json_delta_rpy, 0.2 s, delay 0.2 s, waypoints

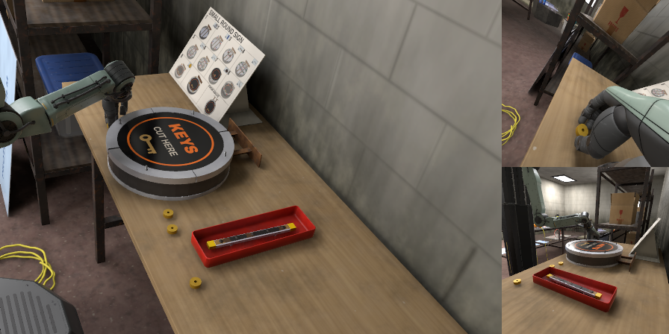R 477 242 19, 0 0 -100, 29 96 0, 23, tips 20 35 149, 31 76 150, 8 77 150, -13 48 80. Base. Camera 76 -1087 908, 48 65 -59, 86 -49 16

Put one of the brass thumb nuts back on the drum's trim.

{"arm": {"position": {"x": 0.1, "y": -0.6, "z": -0.3}, "grip": 0.04, "thumb": {"thumb_x": 0.0, "thumb_y": 2.2, "thumb_z": 0.0}, "index": {"index_x": 0.3, "index_y": -3.9, "index_z": -0.6}, "middle": {"middle_x": 0.0, "middle_y": -4.1, "middle_z": -0.8}, "ring": {"ring_x": 0.0, "ring_y": -0.3, "ring_z": -1.2}}, "base": {"forward": 0.1, "left": 0.0, "turn_left": -0.1}}
